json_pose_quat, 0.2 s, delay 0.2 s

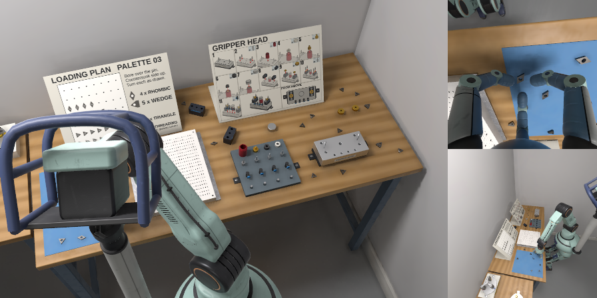R 311 267 21, 0 1 -100, 60 80 1, 30, tips 0 -23 132, 20 11 133, -20 12 133. Base. Camera -429 115 1409, 53 -17 -83, -31 -95 -1
{"arm": {"position": [0.311, 0.267, 0.021], "rotation": [0.001, 0.316, 0.949, 0.004], "gripper": 0.030, "thumb": [0.000, -0.023, 0.132], "index": [0.020, 0.011, 0.133], "middle": [-0.020, 0.012, 0.133]}, "base": [0.000, 0.000, 0.000]}

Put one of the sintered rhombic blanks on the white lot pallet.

{"arm": {"position": [0.317, 0.261, 0.020], "rotation": [0.002, 0.534, 0.845, 0.004], "thumb": [0.000, -0.023, 0.133], "index": [0.019, 0.011, 0.132], "middle": [-0.019, 0.011, 0.133]}}
